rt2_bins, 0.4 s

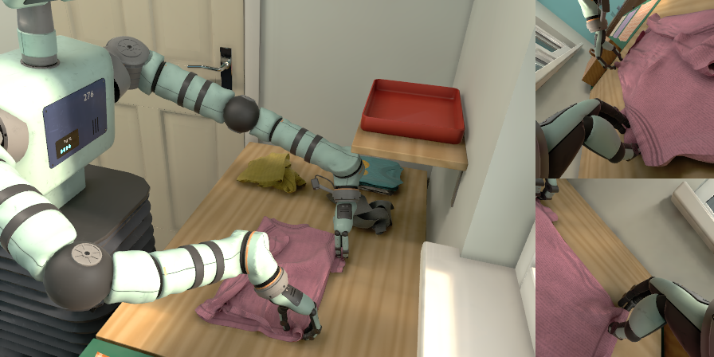R 612 -98 21, 0 0 -100, 100 0 0, 27, tips 12 19 105, 18 59 105, 3 59 105. L 653 170 20, 10 1 -99, -17 98 0, 27, tips 12 -20 105, 18 -59 106, 3 -60 105. Base. Camera 719 -689 723, -24 82 -52, 95 30 2

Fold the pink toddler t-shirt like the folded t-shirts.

0 127 129 122 128 128 128 184 128 130 128 128 125 128 128 126 128 128 128 122 128 128 128 185 128 126 128 128 131 128 128 130 128 128 128 128
